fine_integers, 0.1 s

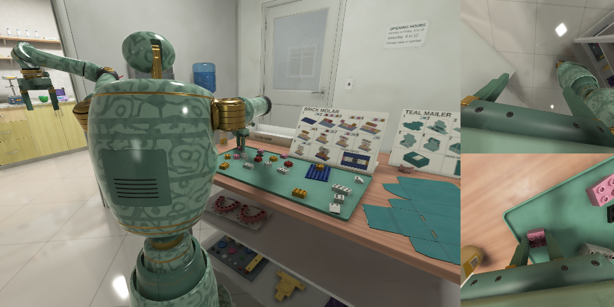R 640 -265 27, 0 -1 -100, -76 -65 0, 32. L 252 580 335, 0 0 -100, 0 -100 0, 110. Base. Camera -642 -295 453, 94 7 -34, 7 -100 -2
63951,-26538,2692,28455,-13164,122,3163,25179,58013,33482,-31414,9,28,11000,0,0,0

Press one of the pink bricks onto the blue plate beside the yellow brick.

63999,-26521,2727,28465,-13162,137,0,25167,57987,33496,-31415,9,28,11000,0,4,5
